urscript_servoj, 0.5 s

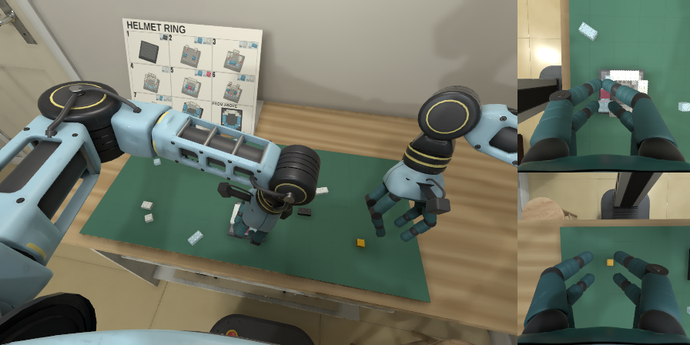R joints 89 56 -91 114 107 -99 -30, 353 -204 931, -37 1 -93, 1 100 1, 27, tips 19 -22 131, 19 21 131, -19 22 131, -19 -22 131. L joints 85 19 -99 115 -97 104 97, 333 78 872, 1 38 -93, 100 -1 0, 0, tips 19 4 130, 19 -9 130, -19 -14 131, -19 14 131. Torso joints 662. Base. Head 10 53. Camera 126 12 1353, 58 10 -80, 17 -98 0
servoj([1.5477, 0.9780, -1.5868, 1.9871, 1.8725, -1.7346, -0.5280]) # right
rq_move(194) # right
set_thumb([0.019, -0.022, 0.131]) # right
set_index([0.019, 0.021, 0.131]) # right
set_middle([-0.019, 0.022, 0.131]) # right
set_ring([-0.019, -0.022, 0.131]) # right
servoj([1.4860, 0.3264, -1.7325, 2.0003, -1.6859, 1.8158, 1.6881]) # left
rq_move(255) # left
set_thumb([0.019, 0.004, 0.130]) # left
set_index([0.019, -0.009, 0.130]) # left
set_middle([-0.019, -0.014, 0.131]) # left
set_ring([-0.019, 0.014, 0.131]) # left
set_torso([0.662])
set_base([0.000, 0.000, 0.0000])
set_head([0.1749, 0.9320])

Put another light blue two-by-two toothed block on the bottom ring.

servoj([1.5581, 0.9773, -1.6086, 1.9867, 1.8717, -1.7209, -0.5322]) # right
set_index([0.019, 0.022, 0.131]) # right
set_middle([-0.019, 0.023, 0.131]) # right
servoj([1.5178, 0.3171, -1.7896, 1.9904, -1.6780, 1.7615, 1.6795]) # left
set_thumb([0.019, 0.002, 0.129]) # left
set_index([0.019, -0.005, 0.129]) # left
set_middle([-0.019, -0.009, 0.129]) # left
set_ring([-0.019, 0.009, 0.129]) # left
set_torso([0.665])
set_base([0.000, 0.000, 0.0004])
set_head([0.1769, 0.9319])
